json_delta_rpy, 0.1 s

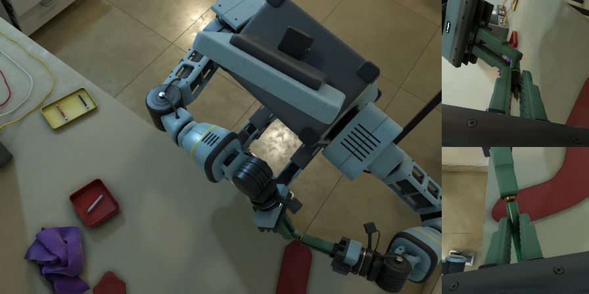R 388 272 127, -12 65 -75, 92 36 16, 12. L 369 320 127, 39 -90 -18, -9 15 -98, 12. Base. Camera 760 298 1142, -36 -27 -89, -72 68 8

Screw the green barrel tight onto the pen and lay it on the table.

{"right": {"grip": 0.00}, "left": {"position": {"x": -0.4, "y": 0.2, "z": 0.4}, "rotation": {"roll": 4.9, "pitch": -11.0, "yaw": -2.6}, "grip": 0.00}}
